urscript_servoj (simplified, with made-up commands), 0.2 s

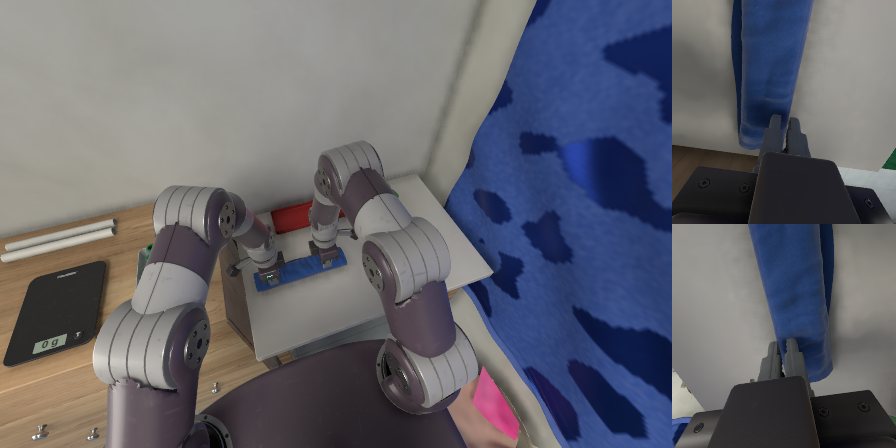R joints -5 41 30 90 0 20 -83, 447 -153 51, -1 0 -100, 100 -2 -1, 9. L joints -24 51 15 92 0 22 -67, 446 16 52, 1 0 -100, -100 3 -1, 9. Torso joints 733. Base. Head -20 52. Camera 13 -27 825, 58 -21 -79, -34 -94 0
right: servoj([-0.0959, 0.7156, 0.5157, 1.5677, -0.0062, 0.3485, -1.4511])
right: rq_move(231)
left: servoj([-0.4219, 0.8896, 0.2545, 1.6044, -0.0060, 0.3766, -1.1741])
left: rq_move(230)
set_torso([0.733])
set_base([0.000, 0.000, 0.0000])
set_head([-0.3497, 0.9079])

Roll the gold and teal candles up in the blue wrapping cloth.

right: servoj([-0.0954, 0.7421, 0.5257, 1.5545, -0.0059, 0.3274, -1.4518])
right: rq_move(230)
left: servoj([-0.4245, 0.9148, 0.2631, 1.5921, -0.0034, 0.3571, -1.1737])
left: rq_move(229)
set_base([0.000, 0.000, 0.0002])
